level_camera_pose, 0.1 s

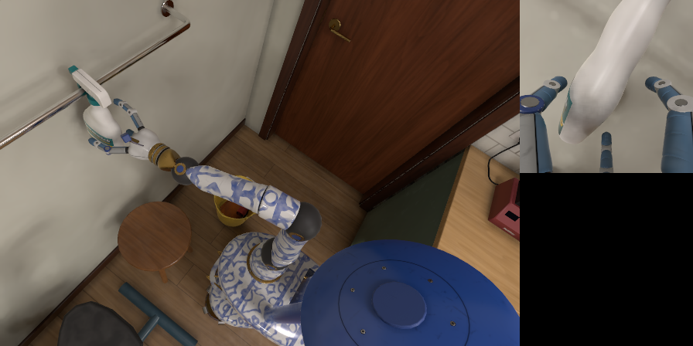R -267 716 486, -83 12 54, 55 4 84, 124, tips 0 -71 147, 60 35 147, -60 35 147. Camera 1810, 18 87 46, 98 -20 0
R433679372417512554555504584124t500500500i500500500m500500500

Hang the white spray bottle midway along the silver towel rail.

R441679366417512554555504584125
